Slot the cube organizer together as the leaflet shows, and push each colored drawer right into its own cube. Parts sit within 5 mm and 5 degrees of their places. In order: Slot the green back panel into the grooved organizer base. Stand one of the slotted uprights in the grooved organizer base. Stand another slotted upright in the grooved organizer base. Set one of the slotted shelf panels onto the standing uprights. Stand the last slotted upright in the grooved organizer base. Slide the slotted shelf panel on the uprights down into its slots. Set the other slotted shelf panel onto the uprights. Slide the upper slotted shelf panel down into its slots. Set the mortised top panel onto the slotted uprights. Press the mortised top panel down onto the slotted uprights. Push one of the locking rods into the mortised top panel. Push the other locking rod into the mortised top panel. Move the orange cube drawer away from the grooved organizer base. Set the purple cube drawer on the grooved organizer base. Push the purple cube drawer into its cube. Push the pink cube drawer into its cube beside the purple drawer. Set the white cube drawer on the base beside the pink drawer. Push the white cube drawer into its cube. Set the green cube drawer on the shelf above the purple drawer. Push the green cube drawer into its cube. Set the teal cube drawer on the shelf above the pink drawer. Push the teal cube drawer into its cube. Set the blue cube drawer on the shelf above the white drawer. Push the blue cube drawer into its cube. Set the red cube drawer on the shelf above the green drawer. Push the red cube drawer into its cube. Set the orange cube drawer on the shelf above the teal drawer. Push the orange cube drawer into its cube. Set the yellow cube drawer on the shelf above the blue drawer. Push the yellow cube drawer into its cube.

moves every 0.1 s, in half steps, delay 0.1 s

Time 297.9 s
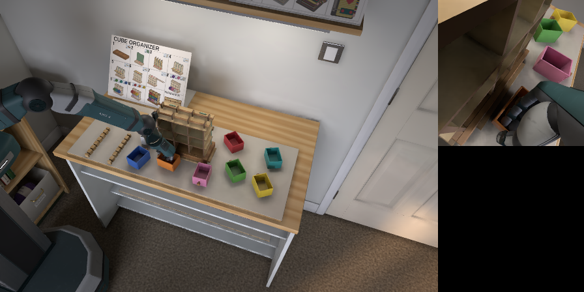C549 R451761462466587535585545471007t515536625i521557625m504559625e381647421

Rt500500499i501500500m500495500
Rt500500499i500501499m500495500
Rt500504499i500497499m499500500
Rt501511497i499492498m500500499
Rt501517495i499489497m500498498
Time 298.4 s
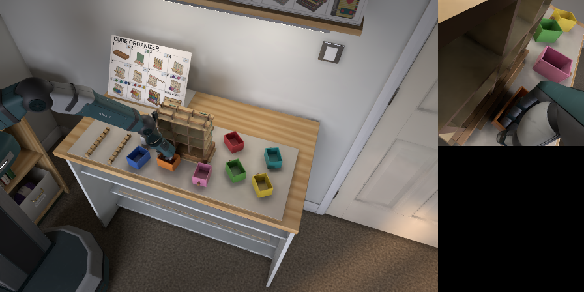C549 R451761462466587535585545471004t515536625i521555626m504554625e381647421

Rt502520493i499488495m501496497
hold
Rt502518494
Rm500497499
hold
hold
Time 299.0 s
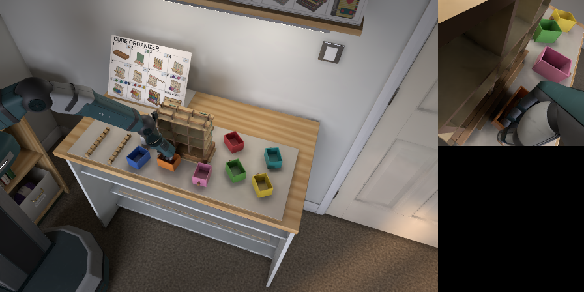C549 R451761462466587535585544471001t515538625i521553625m504554624e381646421

R499484502
R499464502
R498448503
R498438503
R499424502i499488496m500495498
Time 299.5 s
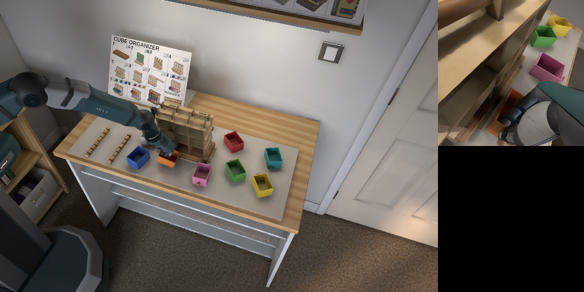C549 R451751462466587535585544471000t515540624i521553625m504555625e379639420

R500418500
R500444500
R500478500
hold
hold
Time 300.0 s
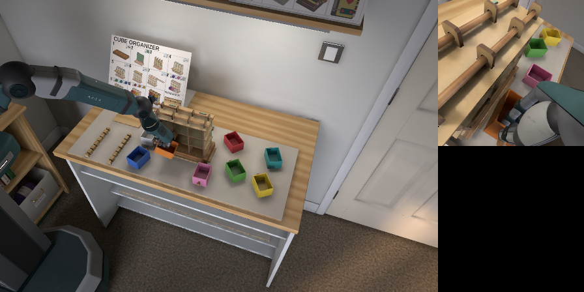C549 R451740462466587535585545471000t515540624i521552626m504555625e376632419

R453494502501482493500
R405486505499464484500
R381480506498456480500
R385482512498456480500
R404490529496456482500
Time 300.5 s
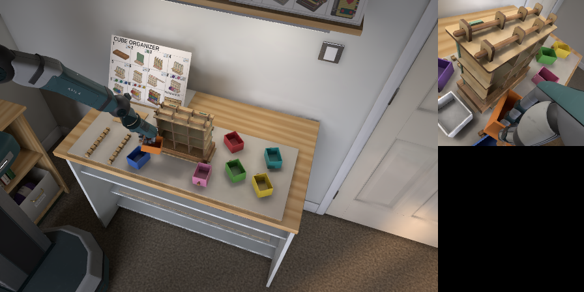C549 R430737463469592524595532497000t515540624i521552626m504555625e364616419

R421498553497456485500
R441504583498458486500
R457510604498460486500
R467514614500460487500
R468514617500462487500
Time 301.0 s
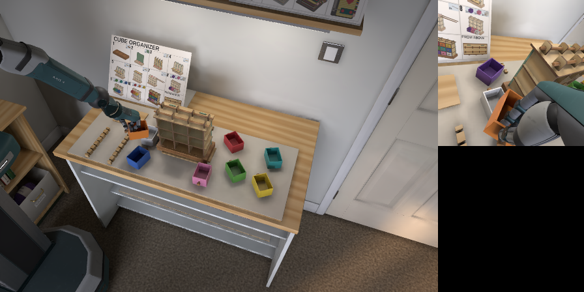C549 R417738481475596512593520529000t515540624i521552626m504555625e358614426

R468514617500462487500
R468514617500464487500
R468514617501466486500
R471514609503468487500
R480508571502480491500t503515494m500494497
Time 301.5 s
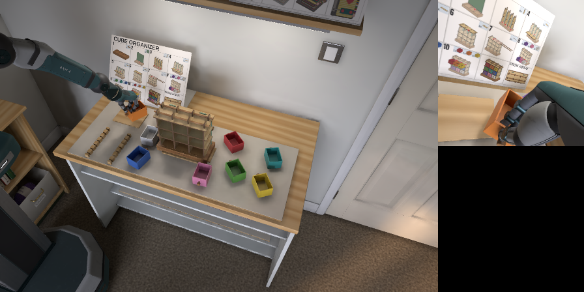C549 R409742513485599504579510561000t515540624i521552626m504555625e354626443

hold
hold
hold
R499524502504500498500
R500548500505500496500
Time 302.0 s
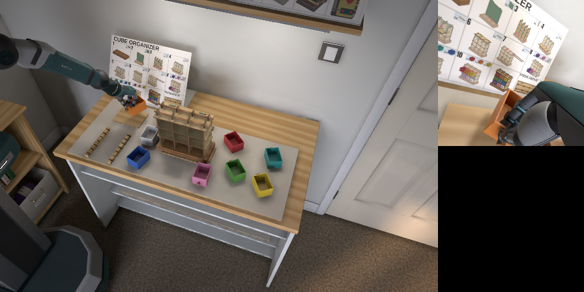C549 R408744517487599505577507564000t515539624i521552626m504554625e354629445

R500562497
R501558498
R498548499
R498532499
R500516500
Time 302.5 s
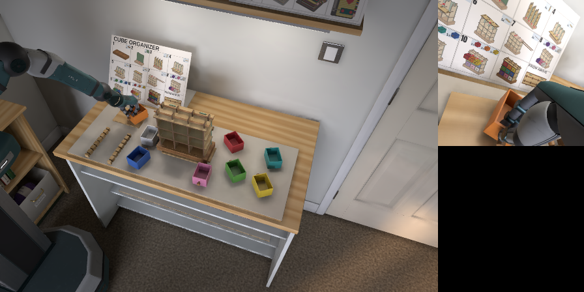C549 R408758517488599506577506564000t515539624i521552626m504554625e357638448

hold
hold
Ri499488495m501496498
Rt502512496i499491496m501497498
Rt501504499i499497499m500499500
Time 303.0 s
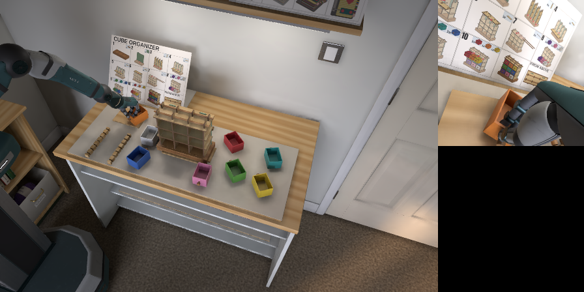C549 R408758517488599506577506564000t515539624i522551625m504554625e357638449

Rt500499500i499501500m499501500
Rt500497500i500504500m499503500
Rt500495500i500506501m500505500
Rt500491499i500514500m500509500
Rt500494500i500509500m501506501
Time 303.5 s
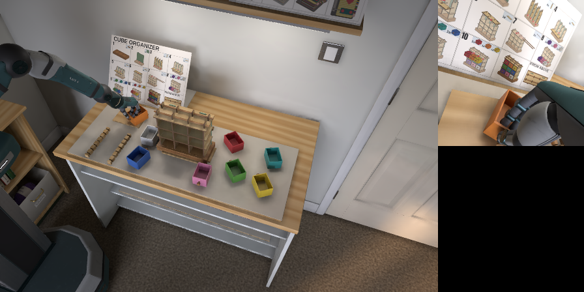C549 R408758517488599506577505564011t515534625i521559626m504560625e357638449

Ri500505499m500504500
hold
hold
R498494499
R496468502498496499500
R491442505494490498500
